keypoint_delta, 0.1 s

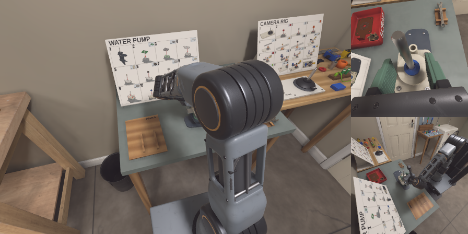R 113 447 502, 80 50 34, 40 -1 -92, 52. Base. Head -14 49. Camera 590, 0 75 66, 100 0 0

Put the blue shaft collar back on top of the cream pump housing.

R470472488484500537516500463 B500500500
